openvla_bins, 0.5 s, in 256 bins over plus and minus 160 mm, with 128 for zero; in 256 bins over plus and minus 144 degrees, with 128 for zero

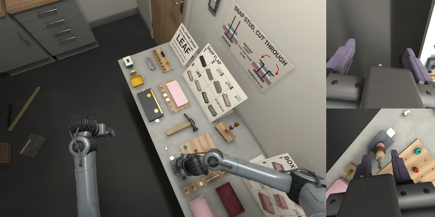R 86 297 843, -23 31 92, 18 -92 35, 40. L -300 136 783, 0 36 93, 99 -16 6, 94. Base. Camera 1043, 0 -36 -93

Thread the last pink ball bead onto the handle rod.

129 114 93 128 128 128 109 128 128 128 128 128 128 255 128 128 128
